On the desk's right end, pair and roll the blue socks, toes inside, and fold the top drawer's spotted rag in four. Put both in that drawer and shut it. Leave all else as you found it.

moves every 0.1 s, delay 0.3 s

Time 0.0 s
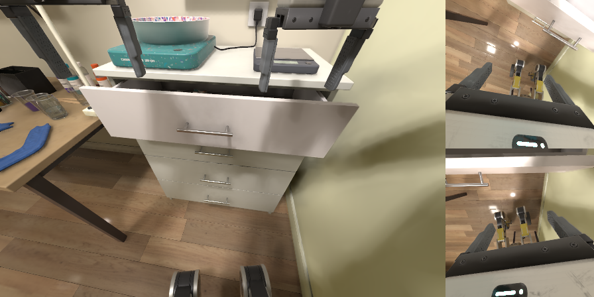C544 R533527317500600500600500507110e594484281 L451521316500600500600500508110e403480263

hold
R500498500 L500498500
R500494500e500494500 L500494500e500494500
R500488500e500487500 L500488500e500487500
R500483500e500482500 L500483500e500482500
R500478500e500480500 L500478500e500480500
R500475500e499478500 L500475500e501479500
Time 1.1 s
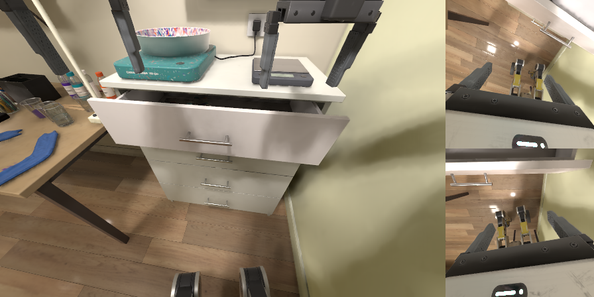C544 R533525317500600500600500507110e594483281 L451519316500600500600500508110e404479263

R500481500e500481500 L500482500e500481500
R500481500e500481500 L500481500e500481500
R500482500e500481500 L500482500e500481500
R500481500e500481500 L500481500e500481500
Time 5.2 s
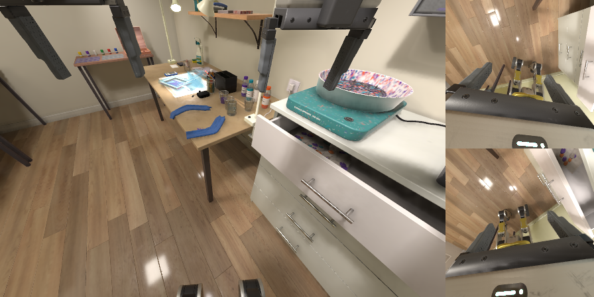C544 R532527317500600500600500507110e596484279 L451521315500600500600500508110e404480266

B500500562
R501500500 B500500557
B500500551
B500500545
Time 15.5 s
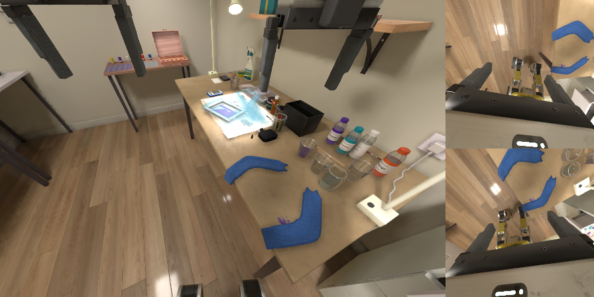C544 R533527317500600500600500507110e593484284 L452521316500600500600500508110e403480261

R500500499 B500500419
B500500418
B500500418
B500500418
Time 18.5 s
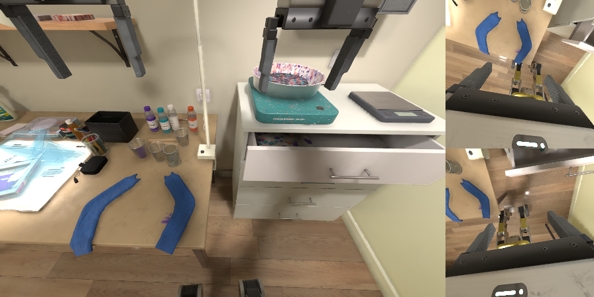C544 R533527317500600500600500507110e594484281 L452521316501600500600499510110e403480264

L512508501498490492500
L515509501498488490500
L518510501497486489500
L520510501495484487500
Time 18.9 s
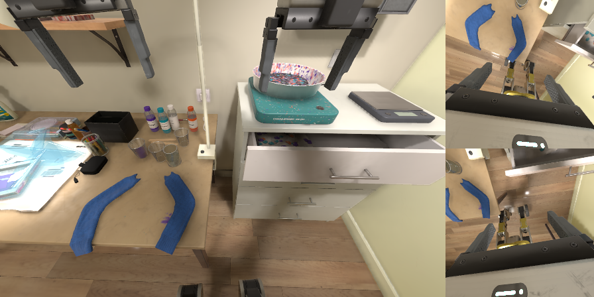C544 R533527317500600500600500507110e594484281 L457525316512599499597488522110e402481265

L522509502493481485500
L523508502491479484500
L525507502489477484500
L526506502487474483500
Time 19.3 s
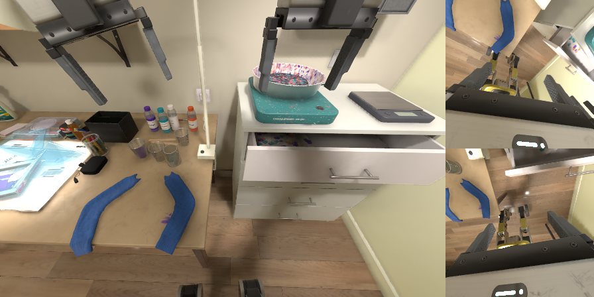C544 R533527317500600500600500507110e594484281 L466529317534594497583472548110e400485266

L526504503484472481500
L525502505481471480500
L524500507478470480500
L523498509475468480500
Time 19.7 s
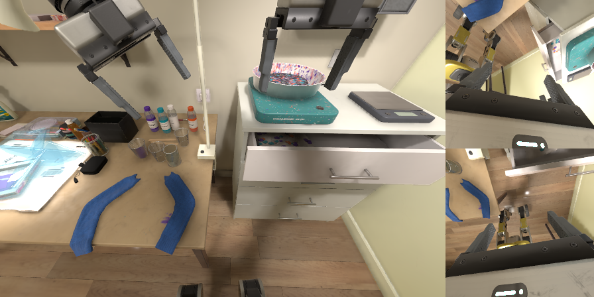C544 R533527317500600500600500507110e594484281 L477531319560580496547469582110e396490267

L520496511471467479500e490516502
L516496514468466478500e489519502
L511496517465466477500e489518500
L507497520462466477500e490517500
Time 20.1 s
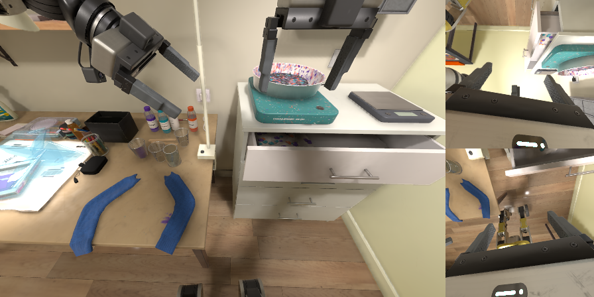C544 R533527317500600500600500507110e594484281 L487530323582557504495501600110e393496269

L502500523459466476500
L496503526458466475500
L490508527457467474500e490518497
L484513527455467473500e490520497
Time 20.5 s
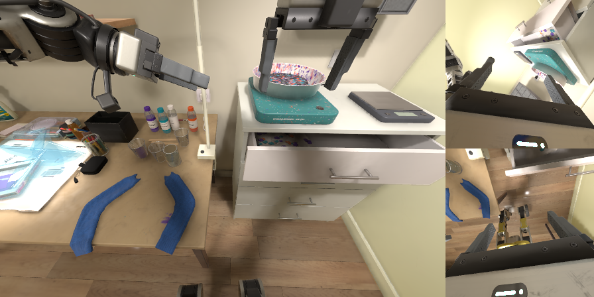C544 R533527317500600500600500507110e594484281 L489529331592535521462556574110e388503269

L479519527454467473500e491518496
L475525525455466472500
L470531522456466472500
L465537518457465471500e493514494
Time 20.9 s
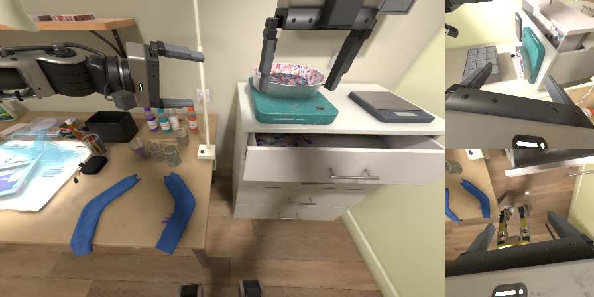C544 R533527317500600500600500507110e594484281 L481536344583521552481598491110e385511267

L462543514458464471500e493515494
L460546509459462471500e493516494
L455551504461460473500e494515494
L450554500463457474500e496514495
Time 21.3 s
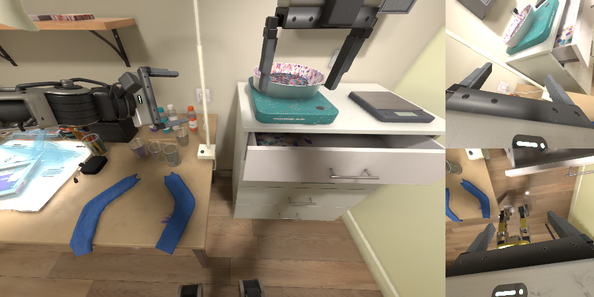C544 R533527317500600500600500507110e594484281 L468551351562528573535574442110e381518265

L445556496465454476500e496514495
L440554493468453480500e497513497
L437549493471453486500e498514499
L438542495474455491500e501515505
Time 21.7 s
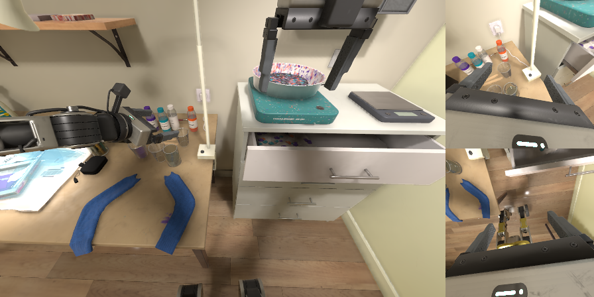C544 R533526317500600500600500507110e594484281 L443577350522559578594509467110e379524262

L444534496477461494500e503516507
Re499500500 L454524496480469495500e504513507
L464519495482476495500e505513508
L473514494484480495500e504511506
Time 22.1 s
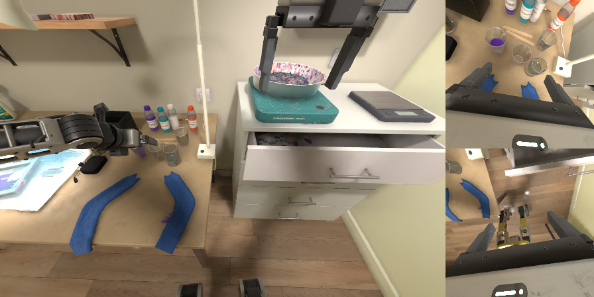C544 R533526317500600500600500507110e594484281 L419593348491581557597493524110e379531263

L479513491485483494500e504510506
L484512490486485493500e503512503
L489510490488487493500e504511505
L492509489489489493500e503509503
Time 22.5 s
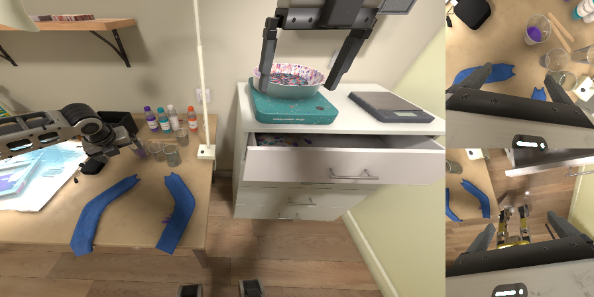C544 R533527317500600500600500507110e594484281 L406601345485594530583496555110e381536266

L495507489490490493500e503508504
L497506490491492494500e502505502
L498505492492494495500e502506501
L499504494494495495500
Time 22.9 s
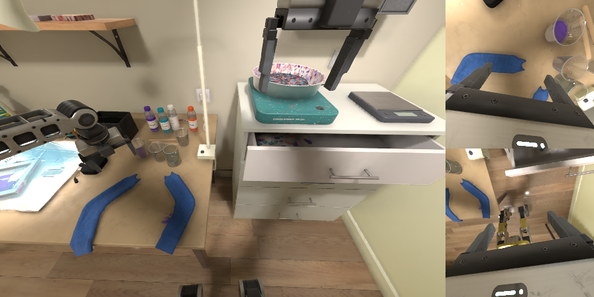C544 R533527317500600500600500507110e594484281 L402605340492599511571498570110e382541267

L500502496496497496500
L499501497498498498500
L500501499499499499500
hold
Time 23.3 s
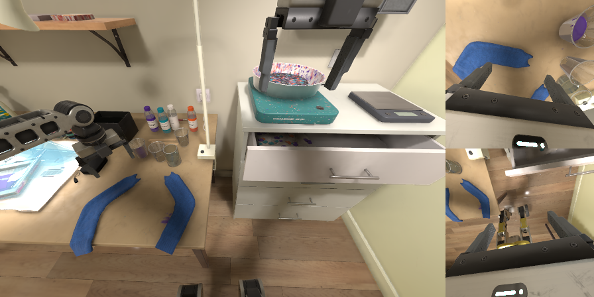C544 R533527317500600500600500507110e594484281 L402606337499600501566500575110e383542268

hold
L499501500500500500485
L499506501
L500514501500499501460
L500525502500498501466
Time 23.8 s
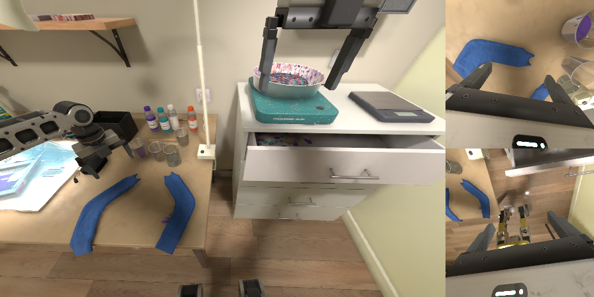C544 R533527317500600500600500507110e594484281 L402607337500600500565500576110e383543268

L500532503500498500469
L500535504
L500535503501499500497
L500530502
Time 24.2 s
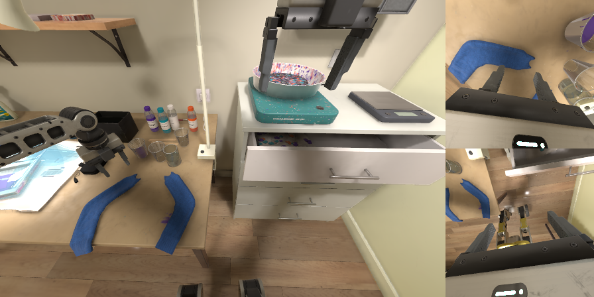C544 R533527317500600500600500507110e594484281 L402617338500600500563500578039e385547270

L500524501
L500519501
L501515501500500500482
L500508499
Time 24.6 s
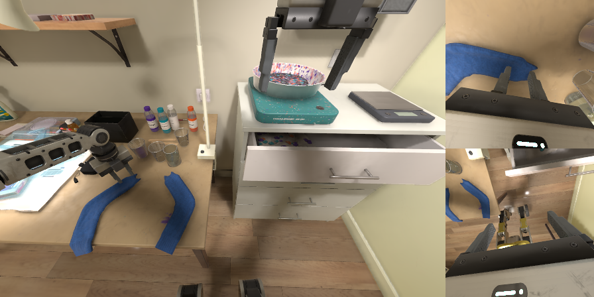C544 R533527317500600500600500507110e594484281 L402629339500600500562500578036e388552272

L499506497500500500491
L498505497499500500491
L498505497499500500495
hold
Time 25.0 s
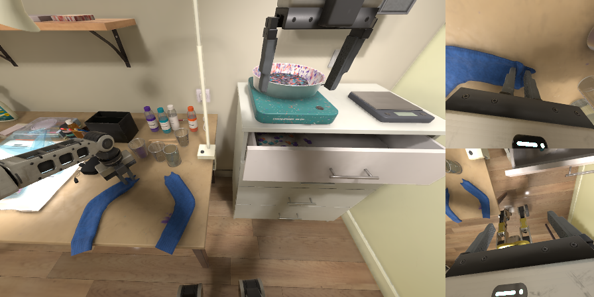C544 R533527317500600500600500507110e594484281 L402633339500600501562500578009e389554272

hold
hold
hold
L499505497499500500490
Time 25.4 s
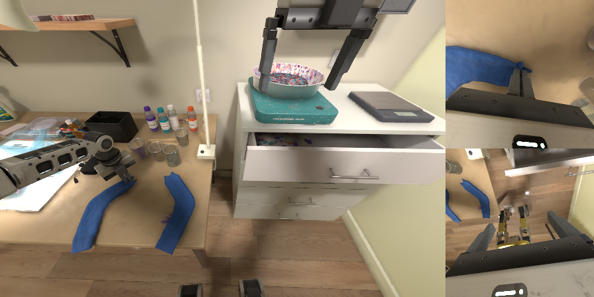C544 R533527317500600500600500507110e594484281 L401633339500600501563500578003e389554272

R499501501500504501495 L501501496499501501500
R498502500499512502500 L505493493500503501500
R498504499498523505484 L512479490500507500500
R498506499497534508500e508500493 L519463486500510499500
R498507499496541509488e510499490 L524453483500513499500
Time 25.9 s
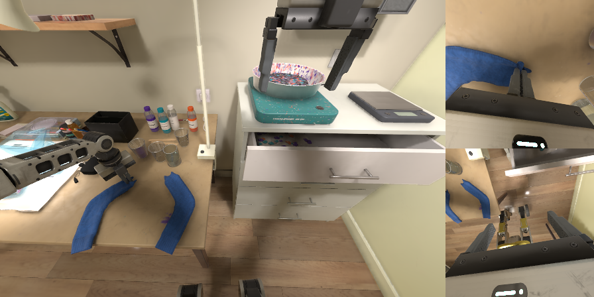C544 R533527317499600500600501502105e595484281 L402632338499600500564501577002e388553271

R497508499496544509500e511500489 L526448481499515500500
R496508500496546509491e512501488 L528445480499516500500
R497508500494546510500e511501488 L529444479499516500500
R497508500492545510497e512505491 L529444479499516500500
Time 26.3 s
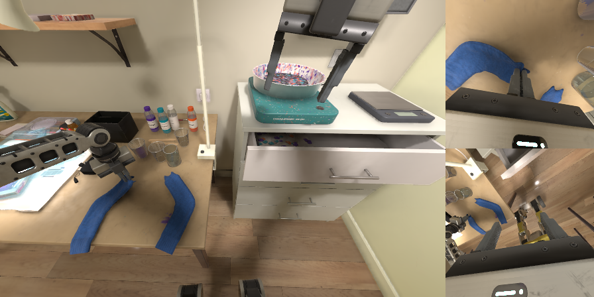C544 R531530317487599499586511451082e599484277 L411616331500600501576500565002e382546266

R496507500489545510500e512509496 L529444480500516500500
R496507500487544511500 L530446479499518499500
R495508500486543511500e513512496 L532448477498520499500e504481509
R495508500485543511500e513512496 L536455474498524498500
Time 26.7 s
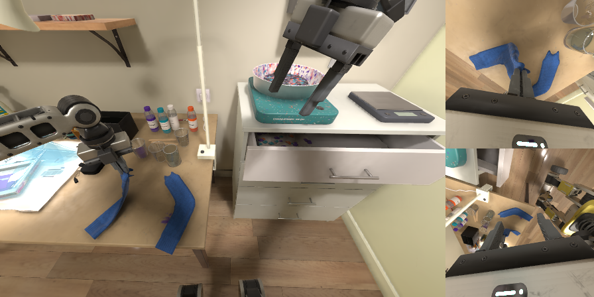C544 R530534317471596502524510403070e604486273 L425589322499600501590500543002e380538265

R496507500484543512500e514515496 L540464471497529497500
R496507500483542512500 L543473469495533497500
R495507500481541512500e510512496 L545483468494535496500e518488524
R495507500478540512500e510512497 L546490467493537496500e520487524
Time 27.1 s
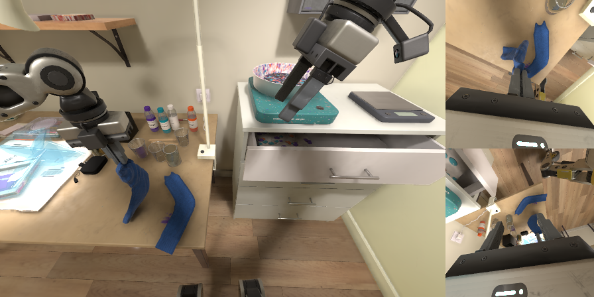C544 R528537317457590505460486410070e610492272 L441569310502600498600498508002e383531270

R495507500476539513500e510515498 L545494466493538495500
R495507500476538513500e510514497 L545496467493538495500
R494507500475538513500e510513495 L544496468493538495500e534491530
R494507500474537514500e509513496 L537502475495534495500e532492522
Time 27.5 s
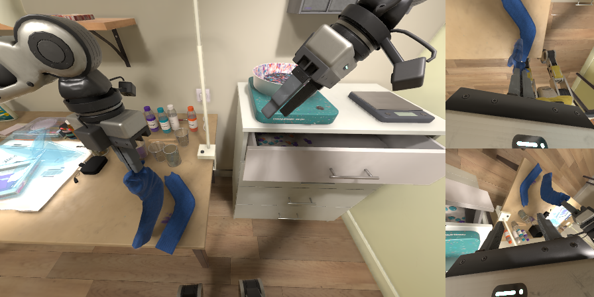C544 R526540317446584507425456450070e614498270 L458564298503599489592493461002e392527281

R495507500473535514500e508514496 L526513488498528496500
R494507500470534514500e507513497 L511523505501519496500
R493507499468532514500e506512498 L496530519504508497500
R493506499468531515500e505514499 L486532527506501498500
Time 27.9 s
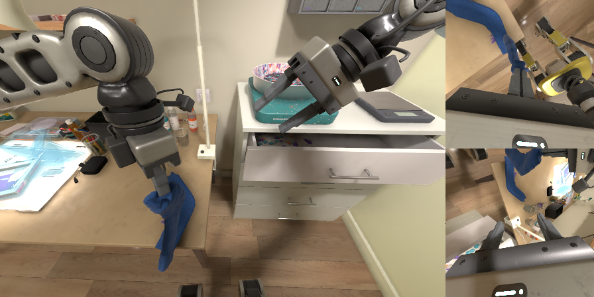C544 R523543317434575510427434517070e618503268 L475564286501598480558483421002e405526292

R493506500468530515500e507515498 L484533529506499498500
R494506500467529515500e506514498 L485533529506499498500
R494507500465528515500e504511498 L485533528506499498500
R493507500464527515500e503513500 L485532528506499498500
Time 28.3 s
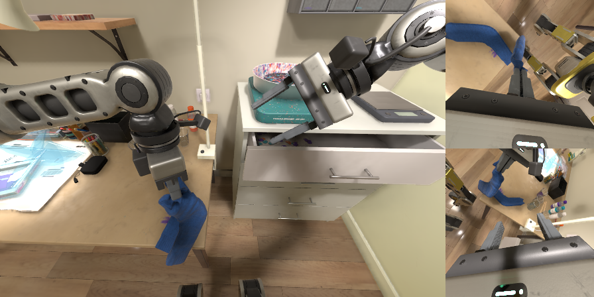C544 R520546316424564511464445575070e621509268 L473577294503599485548486414002e401534289

R492506500463524515500e502511501 L485532529507499498500e491518488
R493506499462522516500e501507501 L485532529507499498500
R493506500461521517500 L485532528506499498500
R493506500461520517500 L485531528506499498500
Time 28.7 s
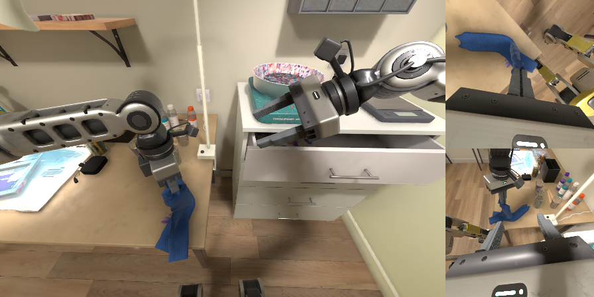C544 R517549316415551513515498599070e622514267 L466593309506600495550493413002e396541284

R493506500461519516500 L484529529506498498500
R492506499460518516500 L484527528506497499500
R492506499459515516500 L485524527506496499500
R492506500459513516500 L486522527506495498500
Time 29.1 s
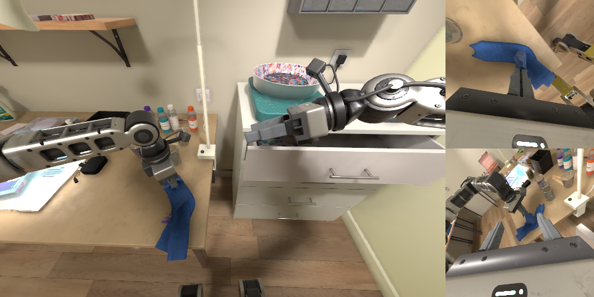C544 R514552316409539514534552578070e623517268 L460606319509600503551498414002e393547280

R492506500459511517500 L485520528506494498500
R492505500459510517500 L485520527506495498500
R493505500460510517500e498512506 L487520525505495498500
R494504500466508514500e497508506 L490521519504496499500
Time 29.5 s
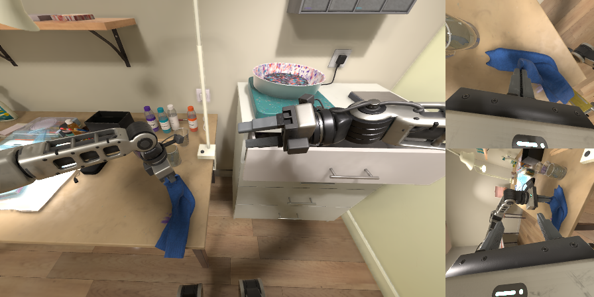C544 R510554316405526515528593522070e622523271 L453617332511599511557503418002e393551279

R495503500475506510500e498508504 L495522510
R497502501485504507500e500505502 L500520501
R499501500494502503500 L504516495
L504510495500499500523
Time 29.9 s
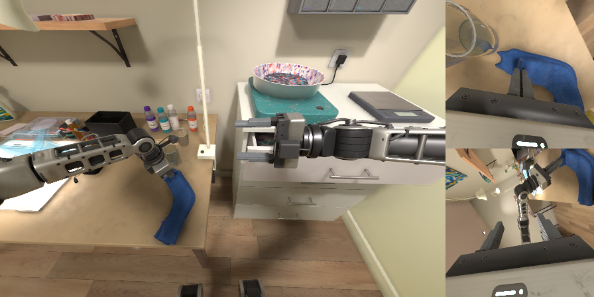C544 R507556316402512518504592462070e621528273 L448627341512598518562507422002e395555279

L501504498
L499502500500500500534
L499502501
L499497498497500501503
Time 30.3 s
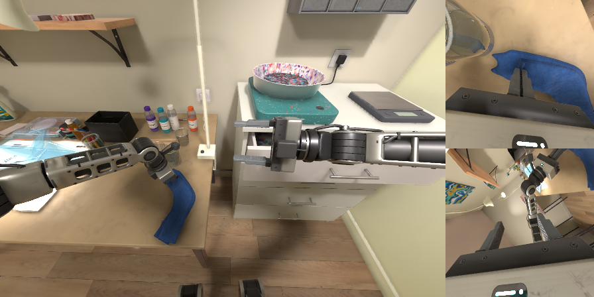C544 R507557316402510519501590457070e621528274 L449631340512597519563507422025e396557279

L500489495493500503500
L501483494491500504503
L501481494491500504500e506487511
L501486495494500503500
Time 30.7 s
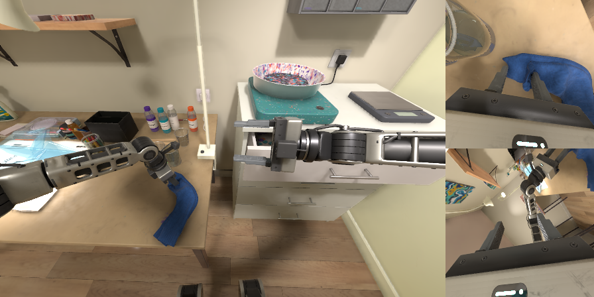C544 R507557316402510519501590457070e621528274 L448630340511598516562506422049e397556280

L501494497497500502500
hold
hold
hold
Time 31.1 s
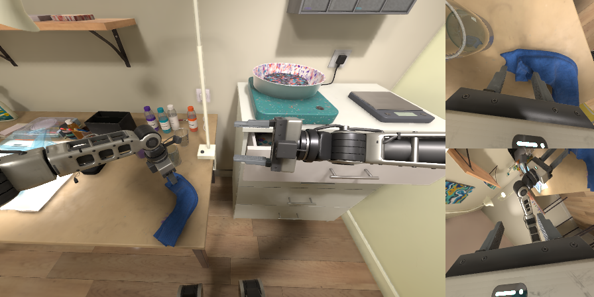C544 R507557316402510519501590457070e621528274 L449624337506600505562500422052e398552283

L504501494502500503488
L509504486505500507466
L514508479507499510500
L516511476507499512500
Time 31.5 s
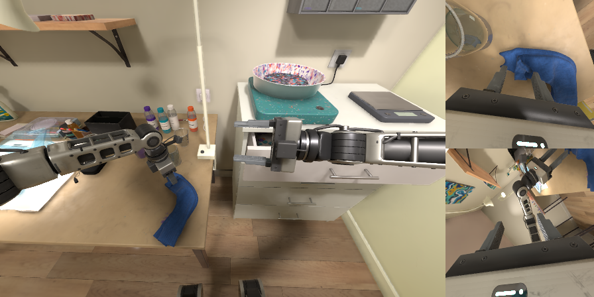C544 R507557316402510519501590457070e621528273 L450624335502600507562504422027e399552283

L511515484505500508500
L504518495502500503513
L498512502498500499500
L496504505497500497523
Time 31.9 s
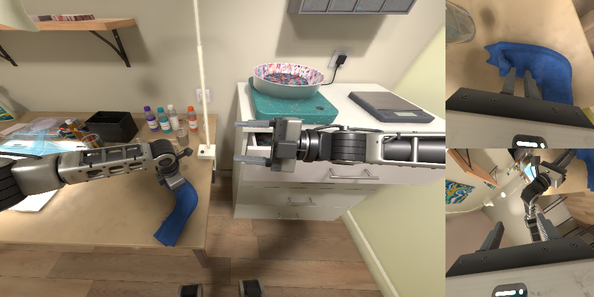C544 R507557316402510519501590457070e621528274 L455629328489598515561519423018e401555284

L495501506497500497500
L495501506496500498515
L494501507497500498500
L495501506498500498514
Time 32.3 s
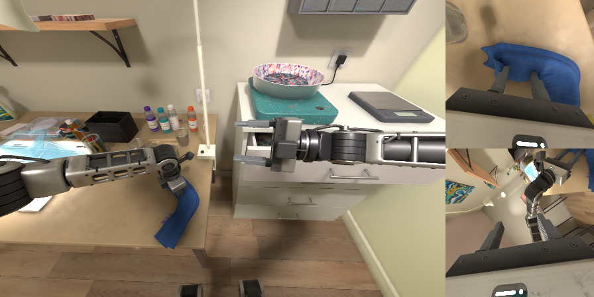C544 R507557316402510519501590457070e621528274 L454631330492599511562514423057e402557284

L494500507498500499500
L495501507498500499504
L496499506497500498500
L498497503495500497494
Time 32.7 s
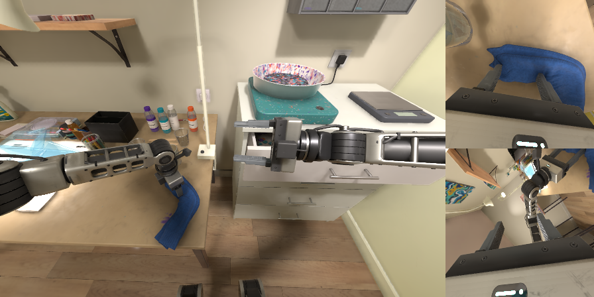C544 R507557316402510519501590457070e621528274 L452631332494600508562509422073e402556284

L499495503495500496500
L499495503495500495490
L498496505498500498490
L497498508501500501491
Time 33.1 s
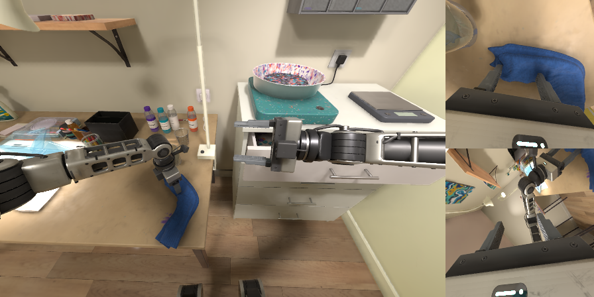C544 R507557316402510519501590457070e621528274 L451630334499600501562502422071e402556285

L498499506
hold
hold
L500501500
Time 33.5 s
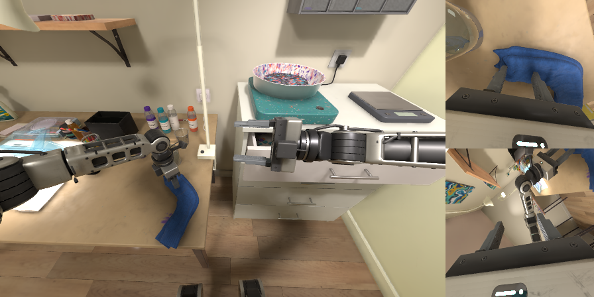C544 R507557316402510519501590457070e621528274 L450629336500600500562500422052e403555285

L501505500
L501509499
L501510499
L501509499500500500490
L500506500500500500490
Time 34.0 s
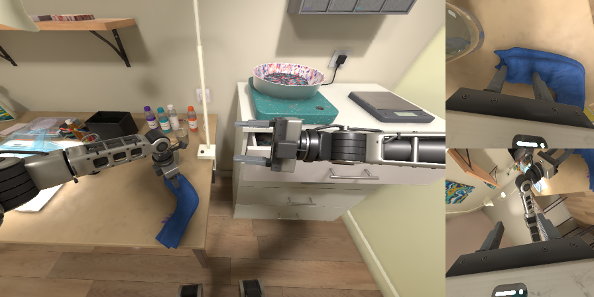C544 R507557316402510519501590457070e621528274 L450631336500600500562500422052e403556285

L499505500499500500490
L498504500499500500490
L498504501499500500490
hold
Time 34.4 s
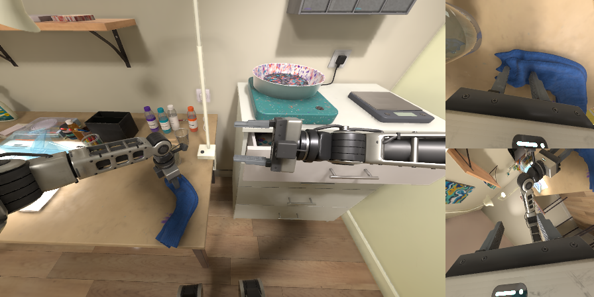C544 R507557316402510519501590457070e621528274 L450632337500600501562500422042e404557286

hold
hold
L499504499499500500490
L499504498500500500490
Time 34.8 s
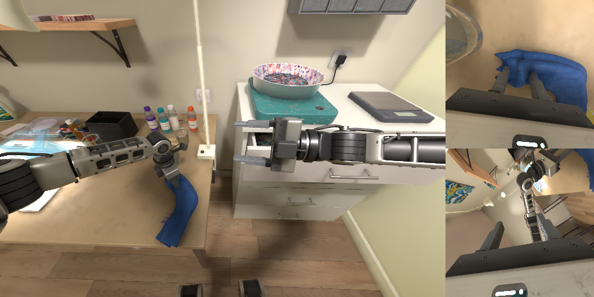C544 R507557316402510519501590457070e621528274 L450632337500600501562501422032e404557286

L500504498499500500490
L500504498499500500490
L500504499499500500494
L499504499499500500494
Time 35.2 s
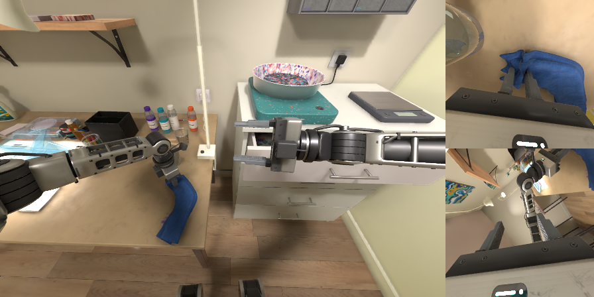C544 R507557316402510519501590457070e621528274 L450632337500600501562501422012e404557285

hold
hold
L501496496499497500500e498495501
L502486494499494500500
L503472492500490500500
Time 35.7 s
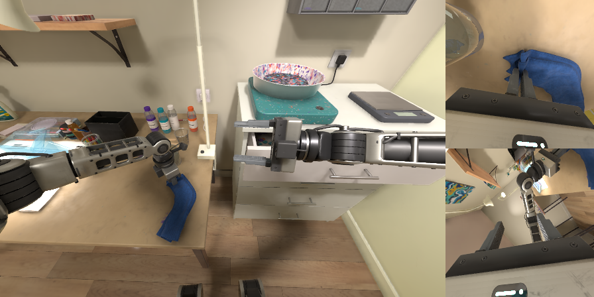C544 R507557316402510519501590457070e621528274 L450632338500600501562501422006e404557285

L505459490500487500500
L506450487500484500500
L507445486500482500500
L507443486499481500500e492476500
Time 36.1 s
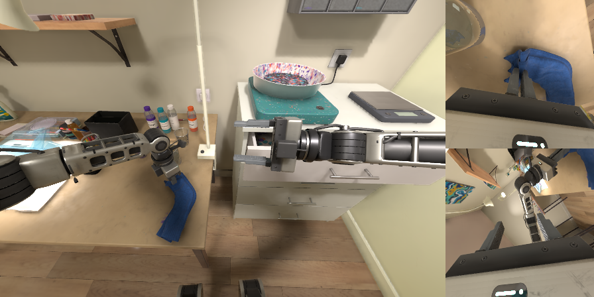C544 R507557316402510519501590457070e621528274 L451621334500600501573500431006e400552285

R499500500499500500500 L507443486499479500500e495474502
R494501500495500500500 L507445485498474500500
R487503499491501500500 L506449486498468499500
R477504499485503499500e488502519 L505459489497463498500
